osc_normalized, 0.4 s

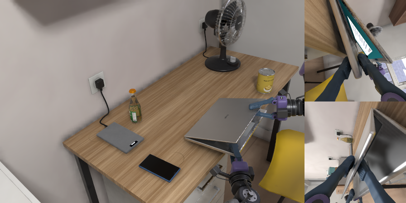R 457 -523 73, 87 47 -16, -18 -1 -98, 5. L 419 -325 25, 64 -77 3, -5 0 100, 14. Camera 80 354 743, 61 -56 -56, -71 -69 -8

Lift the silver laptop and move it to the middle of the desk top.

[-0.010, -0.025, 0.239, 0.008, -0.048, -0.002, 1.00, -0.002, -0.026, 0.230, 0.012, -0.054, -0.002, 1.00]
